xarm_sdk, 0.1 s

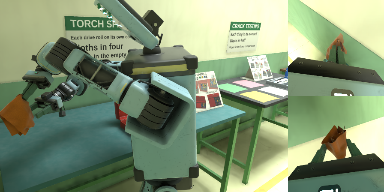R 492 19 272, 37 91 -19, -92 39 5, 65. L 498 46 356, 27 79 -55, 93 -35 -6, 3. Base. Camera 32 886 665, 0 -95 -32, -100 -1 4
right.set_servo_cartesian([491.5, 19.1, 272.1, 165.6, 78.7, -126.8])
right.set_gripper_position(505)
left.set_servo_cartesian([497.9, 46.2, 355.7, -174.2, -56.8, 64.4])
left.set_gripper_position(26)
base.move(0.0, 0.0, 0.0)

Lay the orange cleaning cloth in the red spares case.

right.set_servo_cartesian([494.2, 18.4, 272.2, 165.5, 78.7, -126.9])
left.set_gripper_position(0)
